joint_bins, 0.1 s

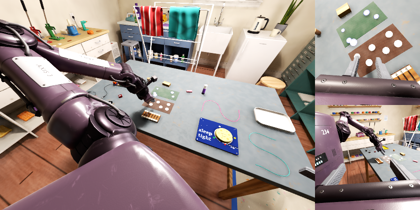R joints 28 67 -21 126 -43 55 -117, 339 -71 282, -28 96 -7, 96 28 1, 110. L joints 44 126 -72 129 -29 -13 -89, 353 530 77, 52 24 -82, -3 -95 -30, 40. Torso joints 679. Camera 97 68 552, 38 58 -72, 84 -55 0

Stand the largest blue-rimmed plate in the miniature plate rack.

128 128 128 128 128 128 128 255 129 124 124 127 135 116 136 92 128
